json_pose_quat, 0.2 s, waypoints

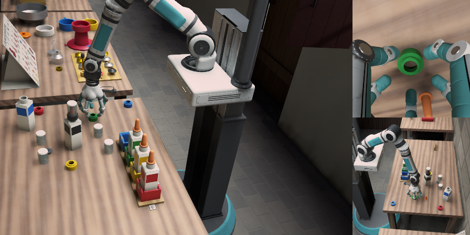R 490 -161 50, 0 0 -100, 96 28 0, 64, tips 0 -40 146, 38 -13 146, 23 32 147, -24 32 146, -38 -12 146. Base. Camera 737 1358 1093, -34 -75 -56, -94 34 11
{"arm": {"position": [0.490, -0.161, 0.050], "rotation": [0.000, -0.600, -0.800, -0.001], "gripper": 0.064, "thumb": [0.000, -0.040, 0.146], "index": [0.038, -0.013, 0.146], "middle": [0.023, 0.032, 0.147], "ring": [-0.024, 0.032, 0.146], "little": [-0.038, -0.012, 0.146]}, "base": [0.000, 0.000, 0.000]}

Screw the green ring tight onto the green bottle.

{"arm": {"position": [0.490, -0.162, 0.036], "gripper": 0.056, "thumb": [0.000, -0.036, 0.146], "index": [0.035, -0.012, 0.146], "middle": [0.021, 0.029, 0.147], "ring": [-0.021, 0.030, 0.146], "little": [-0.034, -0.011, 0.146]}}
